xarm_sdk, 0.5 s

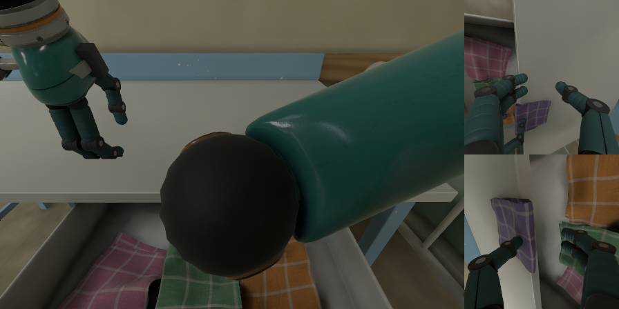R 428 -2 794, 64 -2 -76, -76 -1 -64, 62, tips 0 -39 145, 12 39 146, -12 40 147. L 478 179 907, 39 -1 -92, 92 0 39, 45, tips 0 31 145, 12 -30 147, -12 -30 147. Base. Head 0 34. Camera 197 0 1058, 83 0 -56, 0 -100 0
right.set_servo_cartesian([428.2, -2.4, 793.8, -139.9, -1.0, -90.3])
right.set_gripper_position(415)
right.move_thumb(0.0, -39.2, 145.2)
right.move_index(11.5, 39.2, 146.5)
right.move_middle(-11.5, 39.6, 146.7)
left.set_servo_cartesian([478.4, 178.9, 907.0, 157.3, 0.4, 90.0])
left.set_gripper_position(301)
left.move_thumb(0.0, 31.4, 145.4)
left.move_index(11.5, -30.3, 146.8)
left.move_middle(-11.5, -30.4, 146.7)
base.move(0.0, 0.0, 0.0)
head.move(0.0, 34.3)

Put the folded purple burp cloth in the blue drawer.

right.set_servo_cartesian([435.3, -2.5, 798.8, -139.9, -1.0, -90.3])
right.set_gripper_position(311)
right.move_thumb(0.0, -31.9, 145.2)
right.move_index(11.5, 31.8, 146.5)
right.move_middle(-11.5, 32.2, 146.7)
left.set_servo_cartesian([478.4, 178.9, 906.6, 157.3, 0.4, 90.0])
left.set_gripper_position(302)
left.move_thumb(0.0, 31.2, 145.4)
left.move_index(11.5, -30.9, 146.8)
left.move_middle(-11.5, -30.6, 146.7)
